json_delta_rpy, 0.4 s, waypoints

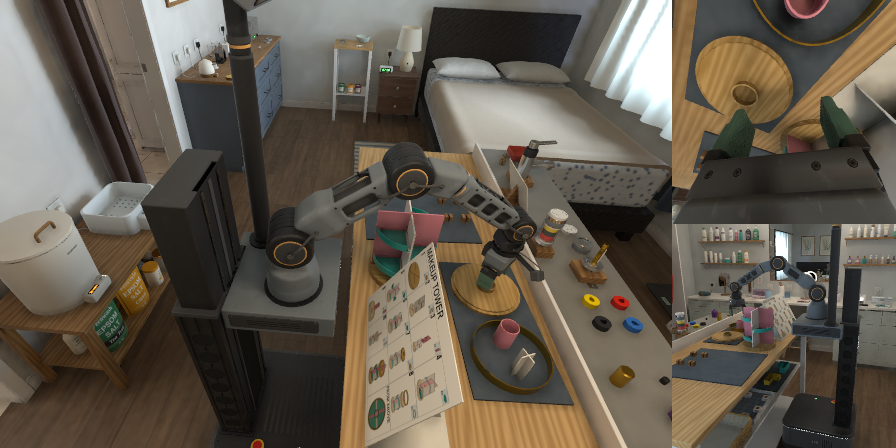R 611 80 166, 0 0 -100, -69 -73 0, 82. Base. Camera 196 -631 900, -4 77 -64, 100 7 3

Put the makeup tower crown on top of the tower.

{"arm": {"position": {"x": 46.8, "y": 83.1, "z": -93.4}, "rotation": {"roll": 0.1, "pitch": -0.1, "yaw": 0.5}}}
